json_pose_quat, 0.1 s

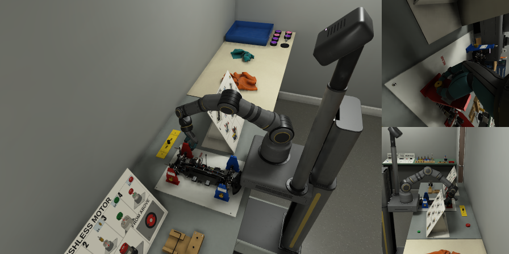R 493 62 52, 30 44 -85, -95 1 -33, 4, tips 12 27 103, 21 51 105, 5 36 58. Base. Camera 68 870 1066, 32 -66 -68, -92 -39 -6
{"arm": {"position": [0.493, 0.062, 0.052], "rotation": [0.271, -0.703, 0.657, 0.042], "gripper": 0.004, "thumb": [0.012, 0.027, 0.103], "index": [0.021, 0.051, 0.105], "middle": [0.005, 0.036, 0.058]}, "base": [0.000, 0.000, 0.000]}

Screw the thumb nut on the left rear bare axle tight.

{"arm": {"position": [0.495, 0.061, 0.050], "rotation": [0.154, -0.688, 0.693, 0.153], "gripper": 0.000, "thumb": [0.015, 0.046, 0.096], "index": [0.016, 0.032, 0.096], "middle": [0.006, 0.036, 0.055]}, "base": [0.000, 0.000, 0.001]}
